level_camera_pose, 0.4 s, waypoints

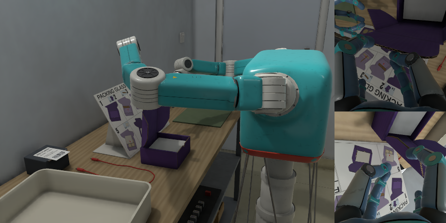R -16 403 1289, -40 72 -56, -53 -68 -50, 72, tips 0 -7 123, 40 0 123, 0 79 121, -9 0 124. L -99 305 1147, 18 87 47, 43 36 -83, 71, tips 0 7 123, 40 0 123, 0 -78 121, -8 0 124. Base. Camera 584, -1 32 95, 100 3 0
R496601572460572444447432450072t500500500i500500500m500500500r500500500 L475576537518587547543536417071t500500500i500500500m500500500r500500500 B500500500

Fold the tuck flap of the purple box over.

R496601572460572444447432450071i501500500r503500499 L482577534519586547542536417071t500499499m500499500r503500499
